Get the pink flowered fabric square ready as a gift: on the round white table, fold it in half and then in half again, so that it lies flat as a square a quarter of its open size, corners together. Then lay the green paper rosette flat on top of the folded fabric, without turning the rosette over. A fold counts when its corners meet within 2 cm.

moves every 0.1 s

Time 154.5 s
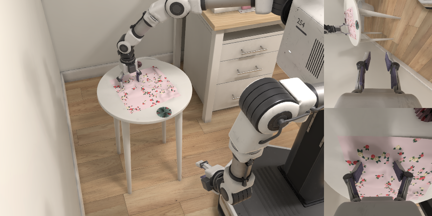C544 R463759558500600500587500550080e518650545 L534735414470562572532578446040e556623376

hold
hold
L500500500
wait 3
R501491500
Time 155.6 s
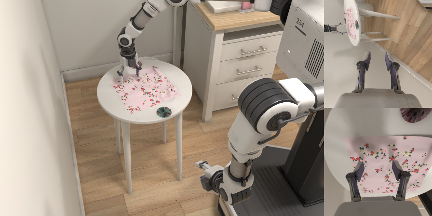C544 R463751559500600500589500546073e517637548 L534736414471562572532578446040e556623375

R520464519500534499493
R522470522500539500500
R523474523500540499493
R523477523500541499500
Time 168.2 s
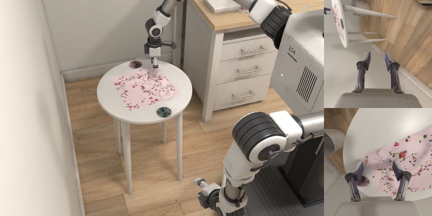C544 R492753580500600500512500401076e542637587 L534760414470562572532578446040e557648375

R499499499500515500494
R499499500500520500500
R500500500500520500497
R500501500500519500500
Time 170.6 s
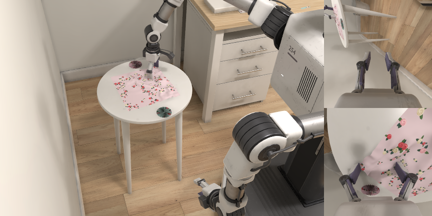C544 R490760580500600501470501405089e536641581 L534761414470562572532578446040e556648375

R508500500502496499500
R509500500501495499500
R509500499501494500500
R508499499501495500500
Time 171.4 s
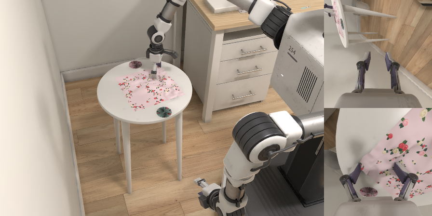C544 R494760579500600502479502402088e538640584 L534760414470562572532578446040e556648375

R502492500
R502485500500499500493
R500480499500497500500
R498479498499494500483
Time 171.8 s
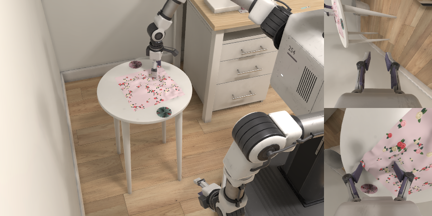C544 R494757579500600502480502402082e541638587 L534761414471562572532578446040e557648375

R494479496499489500500
R492481496498486500500
R494488497499489500500
hold
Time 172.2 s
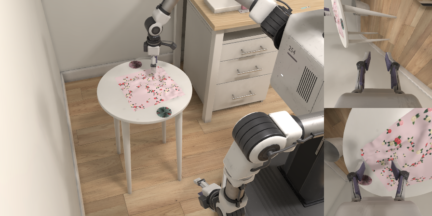C544 R491749578500600500496500400070e542635587 L534761414470562572532578446040e557648375

R502498499
hold
hold
R491487497500494501495
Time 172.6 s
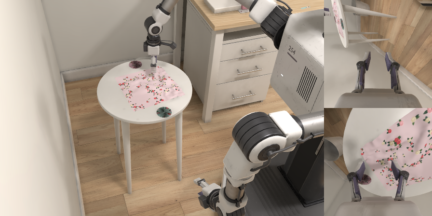C544 R491749578500600500497500400070e543635587 L534760414470562572532578446040e557648375

R480476495499488501488
R471468493499484501500
R469466493499483501494
R467466492499482502500
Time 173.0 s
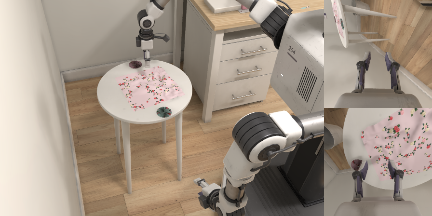C544 R483741576499600499513499401054e539630581 L534761414470562572532578446040e557648375

R466466493499481502493
R465467493499480502500
R466468492499480502494
R466470492500481502500
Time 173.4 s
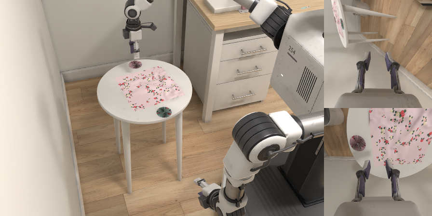C544 R467726573498600497541498409037e534627571 L534761414470562572532578446040e556648375

R465470492500481502493
R466472493500481502500
R466473493499480502494
R467475493499481503500
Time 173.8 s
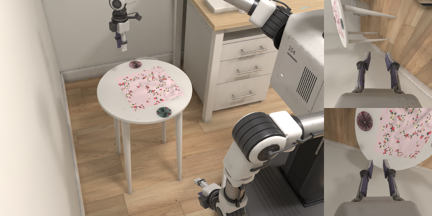C544 R453715571497600496563499423024e527630561 L534761414470562572532578446040e556648375

R470477493500483503500
R482485495500489502500
R494494497
R501499500
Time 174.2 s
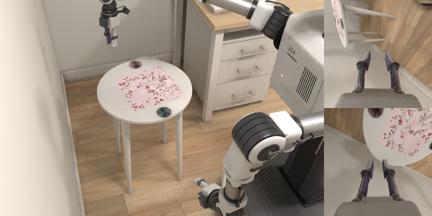C544 R444709568496600494575500434024e522637555 L534761414470562572532578446040e557648375

hold
hold
R502500499 L501501500
R502505499e498511498 L501506500e500508500
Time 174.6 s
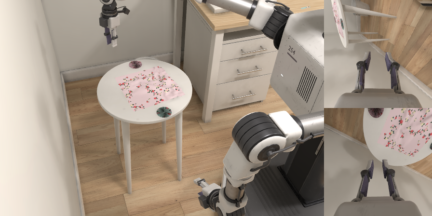C544 R444710569495600494575500434024e522637555 L534761414470562572532578446040e556648375

R502512499e498518498 L501513500e500515500
R502519500e498525498 L501520499e500522500
R502525500e498528498 L500525499e499527500
R502524500e498528498 L501525500e499527500
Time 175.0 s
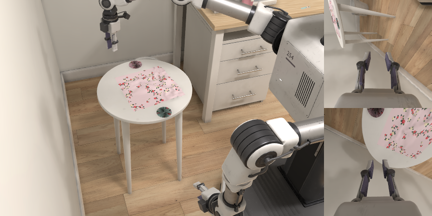C544 R444716569495600494575500434024e522644555 L534767414470562572532578446040e556656375

R502521499e498526498 L501522500e499525501
R502517499e498524498 L501519500e500521501
R503517499e499524498 L501518500e500520500
R502520499e498526498 L501521500e500523500
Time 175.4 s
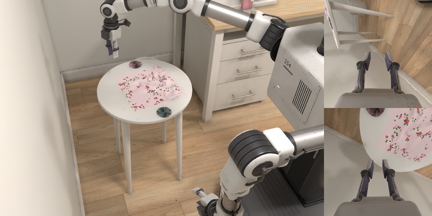C544 R444725569495600494575500434024e522652555 L534777414470562572532578446040e556664375

R502520499e498526498 L501520500e500523500
R502520499e498526498 L501520500e500523500
R502520499e498527498 L501521499e500523500
R502521500e498528498 L501522499e500524500
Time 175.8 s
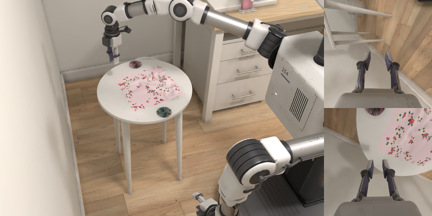C544 R444734569495600494575500434024e522661555 L534785414470562572531578446040e556673375

R502519500e498527498 L501521500e500523500
R502520500e498527498 L501520500e500523501
R502518499e499525498 L501518500e500521501
R502513499e499523498 L501514500e500516500
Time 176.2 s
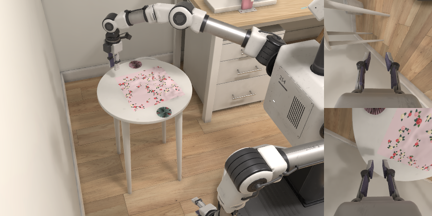C544 R444743569495600494575500434024e522670555 L534794414470562572532578446040e556681375

R502505499
hold
hold
hold
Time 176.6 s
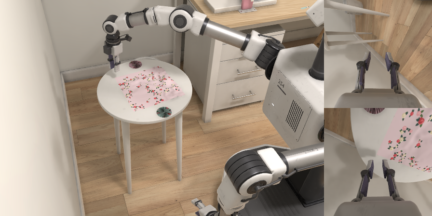C544 R444744569495600494575500434024e522672555 L535795414470562572532578446040e557683375

hold
hold
R502510500
R502520501
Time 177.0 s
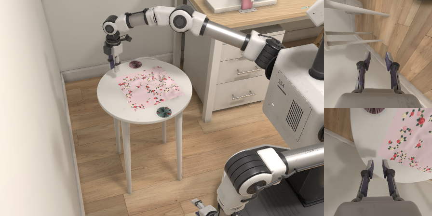C544 R444745569495600494575500434024e522673555 L535795414470562572532578446040e556683375

R502526502
R502524501
R502519500
R502514499500500501492
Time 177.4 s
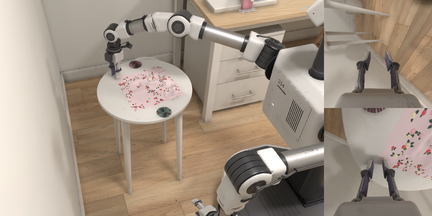C544 R445756569496600494575500434024e521678555 L534795414470562572532578446040e557683375

R503508498
R505503497500500500486
R505503497
R504502497500500500492
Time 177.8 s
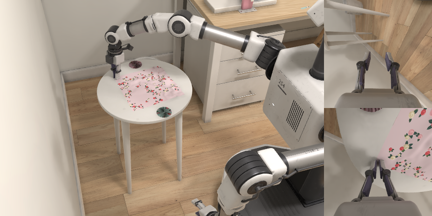C544 R445757569495600494575500434007e521678555 L535795414470562572531578446040e556683375

R505502496
R505502496
hold
hold
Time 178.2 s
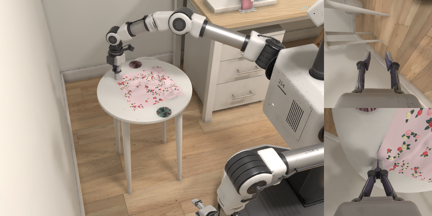C544 R446757567495600494575500434000e522675555 L535795414470562572531578446040e556683376

hold
R502495499
R502488500
R500481501
R500479501
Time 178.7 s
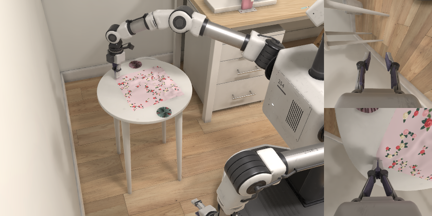C544 R447754568496600494575500434000e522673556 L534795414470562572532578446040e556683375

R500485501
R501493500
hold
hold
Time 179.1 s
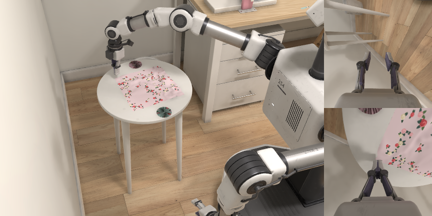C544 R446750568495600494575500434000e523672556 L534795414470562572532578446040e557683375

hold
R499495503503500498524
R497492505506500496500
R498494504505500496500
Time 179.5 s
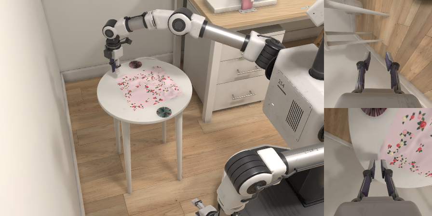C544 R445749569499600499575500434024e521675554 L534795414470562572532578446040e557683375

hold
hold
hold
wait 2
R502504498500500499500
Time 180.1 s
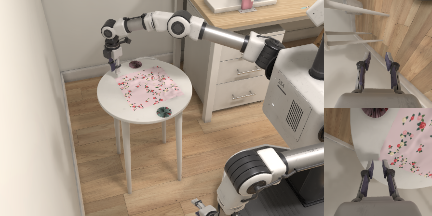C544 R445749570500600500575500434024e520677553 L534795414470562572532578446040e557683375

R503510497499501499500
R503513497499501499500
R503512499
R502510499
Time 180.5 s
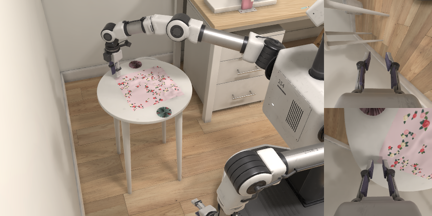C544 R445753569501600499574498433024e520681552 L534795414470562572532578446040e556683375

R502510499
R502509499
R503508500500500500495
R503504499
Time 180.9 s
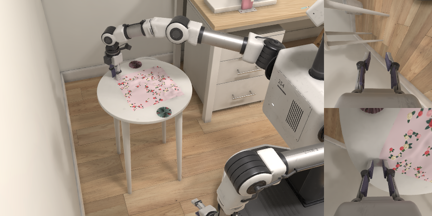C544 R445757569501600498574498433024e519683552 L534795414470562572532578446040e556683375

R504503498500500500490
R504503498
R504503498500500500495 L500500500
R504503498
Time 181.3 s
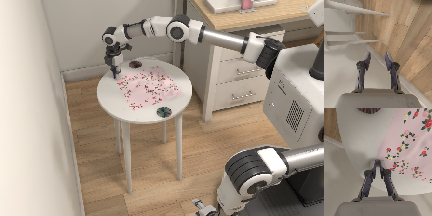C544 R446757568501600498574498433011e519682552 L535795414470562572531578446040e556683376

R504503498500500500497
R505503498
R505503498
R505503497
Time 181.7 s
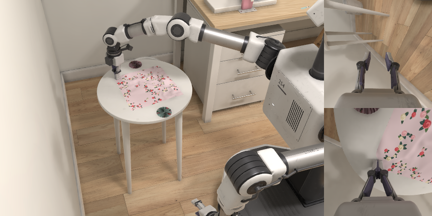C544 R447757568501600498575498433000e520679552 L534796414470562572532578446040e556683376

hold
hold
hold
hold
R503497499
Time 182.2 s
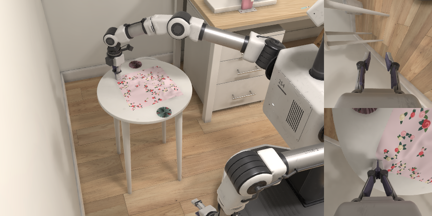C544 R447757567501600498575498433000e520679552 L534795414470562572532578446040e556683376

R503491499
R502485499
R502481499
R502480499
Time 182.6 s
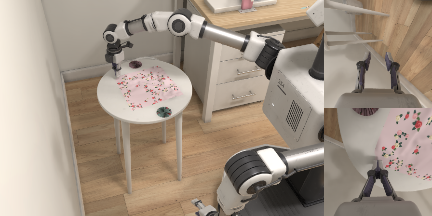C544 R447752567502600498574498433000e521675553 L534795414470562572532578446040e556683375

R502482500
R502487500
hold
hold
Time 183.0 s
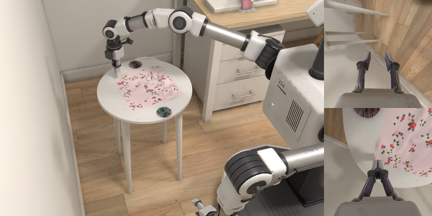C544 R448748567502600498574498433000e522673553 L534795414470562572532578446040e556683375

R501499499
hold
hold
R503505499500500500534
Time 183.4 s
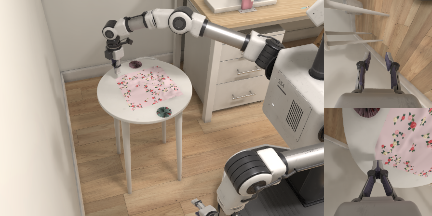C544 R447748567502600498574497433000e522673553 L534795414470562572532578446040e556683375

R503511498
R503510498
R502504499
hold
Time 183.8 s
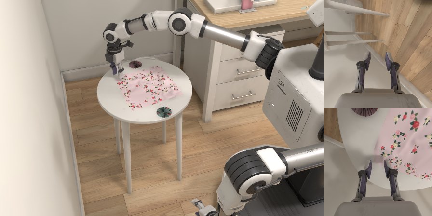C544 R448752567502600498574497433034e521674553 L534796414470562572532578446040e556683375

hold
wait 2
R502500498501507501496
R502501497502513501492
R503503496501517501500
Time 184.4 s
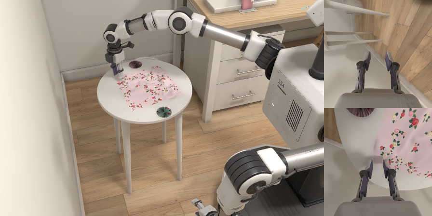C544 R448752566501600499571498429028e522673553 L534796414470562572532578446040e556683375

R502505496501516501500
R503507497501511501500
R502508498
R502508499500502500500
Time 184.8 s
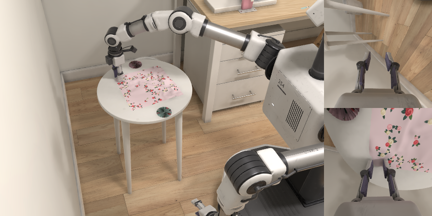C544 R448756565500600500556500417026e521673553 L534796414470562572532578446040e556683375

R501507500
R501504500
R502503500500500500496
R502503499
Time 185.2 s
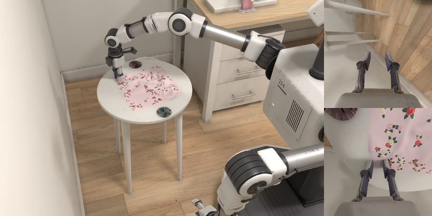C544 R448757565500600500556500417024e521674552 L535795414470562572531578446040e556683375

hold
R502503499
R502503499500499500496
R503503498
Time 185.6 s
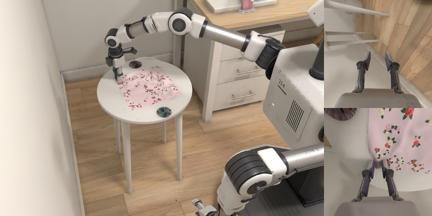C544 R448757565500600500556500417019e521674552 L534796414470562572531578446040e556683376

hold
hold
R502503499500500500497
R503503498
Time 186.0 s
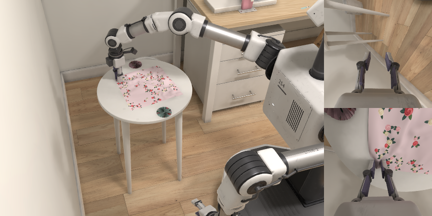C544 R449757565500600500556500417015e521674552 L534795414470562572531578446040e556683376

hold
hold
hold
hold
R503502498500500500496
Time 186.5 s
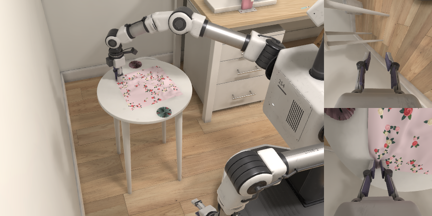C544 R449757564500600500556500417015e521673552 L534795414470562572531578446040e556683376

R504502497500500500492
R504502497500500500493
R503502498
R503502498500500500497
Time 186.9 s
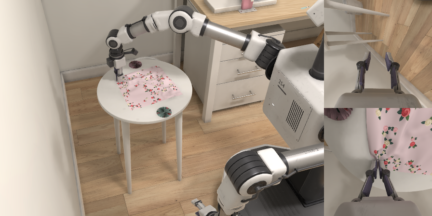C544 R449757563500600500556500417005e522672552 L534795414470562572532578446040e556683375

R503502497
R503502497
R503502497
hold
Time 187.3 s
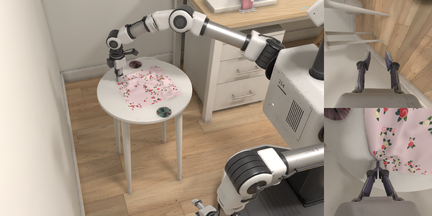C544 R450757563500600500556500417002e522671552 L534795414470562572531578446040e556683376

hold
hold
R502502501500500500510
R501502502500500500508
R500502503
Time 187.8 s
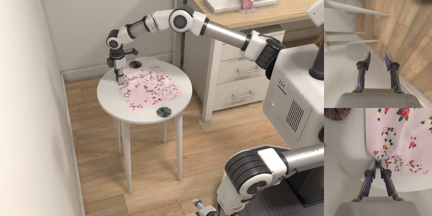C544 R450757563499600500556500417011e522671552 L534795414470562572531578446040e556683376

hold
R500502502500500500504
R500502503500500500508
R500502503
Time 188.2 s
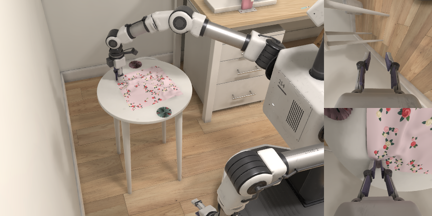C544 R449757564500600500556500417018e522672552 L534795414470562572532578446040e556683375

R500503502500500500504
R500503502
R500503502500500500504
R500503503
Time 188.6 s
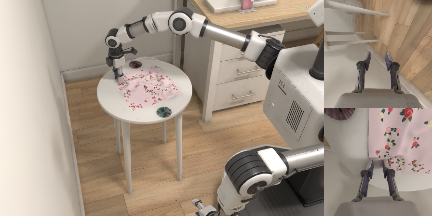C544 R449757564500600499556500417026e521674552 L534795414470562572531578446040e556683376

R500502503501500500504
R500502503
R500502502
hold
